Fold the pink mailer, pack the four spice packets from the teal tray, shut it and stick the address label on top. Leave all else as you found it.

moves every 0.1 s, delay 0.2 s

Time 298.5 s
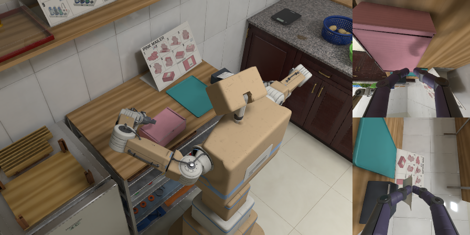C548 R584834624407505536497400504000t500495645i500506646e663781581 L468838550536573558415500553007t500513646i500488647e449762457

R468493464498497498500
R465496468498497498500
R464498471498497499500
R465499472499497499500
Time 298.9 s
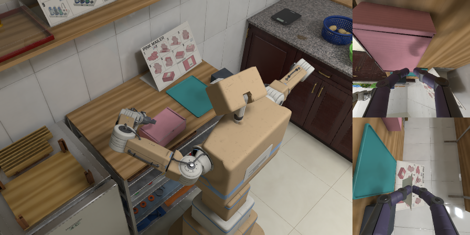C548 R572831610406508533494400507000t500495645i500506646e663778581 L468838550536573558415500553007t500513646i500488647e449762457

R465500471499498498500
R465499471498498498500
R464499472498498498500
R464500472498498498500
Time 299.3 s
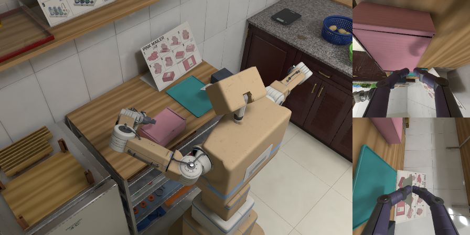C548 R557832599405511531491401509000t500495645i500506646e662786581 L468838550536573558415500553007t500513646i500488647e449762457

R464499472499498499500
R465499472499498499500
R465500471498498498500
R465499472498498498500e473536498
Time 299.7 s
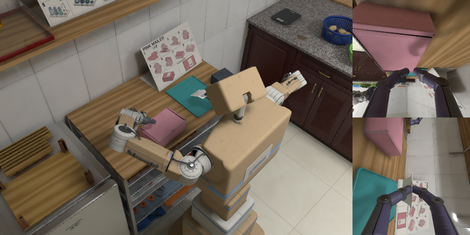C548 R542832588405513528489401511000t500495645i500506646e656802580 L468838550536573558415500553007t500513646i500488647e449762457

R465499472498498498500e469536497
R464500472498498498500e466536495
R465500472e464535492
R465499471499498499500e460533489
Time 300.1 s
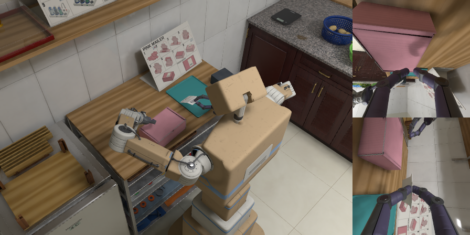C548 R527833576405517525486402513000t500495645i500506646e644818578 L468838550536573558415500553007t500513646i500488647e449762457

R465500471498498498500
R465500472498498498500
R466499472498498499500
R466500472498498499500
